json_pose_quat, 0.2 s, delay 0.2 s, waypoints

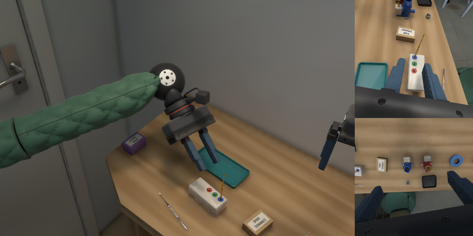R 782 -421 260, 0 0 -100, 0 -100 0, 110. L 810 -135 106, -33 -71 -62, -91 42 0, 31. Camera 281 -340 746, 65 35 -67, 48 -88 1
{"right": {"position": [0.782, -0.421, 0.260], "rotation": [0.001, -1.000, 0.000, 0.001], "gripper": 0.110}, "left": {"position": [0.810, -0.135, 0.106], "rotation": [0.370, 0.483, -0.758, 0.235], "gripper": 0.031}}

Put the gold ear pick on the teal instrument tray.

{"right": {"rotation": [0.000, -1.000, 0.000, 0.001]}, "left": {"position": [0.793, -0.158, 0.085], "rotation": [0.370, 0.484, -0.757, 0.236], "gripper": 0.021}}
